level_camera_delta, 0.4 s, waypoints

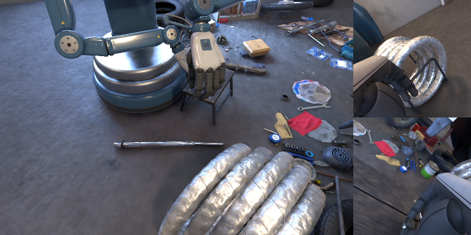R 78 766 883, 5 100 -3, 81 -6 -59, 11, tips 22 44 176, 22 87 179, 10 64 89, -14 61 79, -31 60 72. L 53 545 591, -11 99 -10, -29 7 95, 42, tips 21 -35 177, 30 -98 178, 5 -98 178, -17 -99 172, -39 -101 155. Camera 1002, -2 77 64, 100 3 0

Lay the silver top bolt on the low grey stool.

R500503501500500500489t501511497i502489497m500499500r500500499l501500500 L500500500500500500501t500501500r500501500l500501500
